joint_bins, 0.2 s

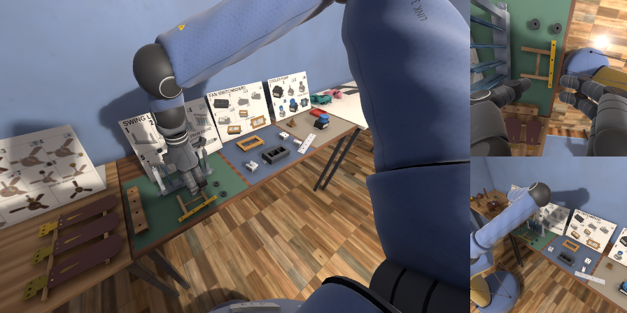R joints 125 16 -106 129 -64 22 -3, 509 51 162, 0 0 -100, -89 -45 0, 50, tips 0 -44 171, 15 28 160, -15 29 160. Torso joints 565. Base. Camera 137 -23 589, 73 -17 -66, -23 -97 0

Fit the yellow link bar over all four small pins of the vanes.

121 127 122 133 132 115 133 59 128 135 123 128 127 128 128 127 128 128 128 128 128
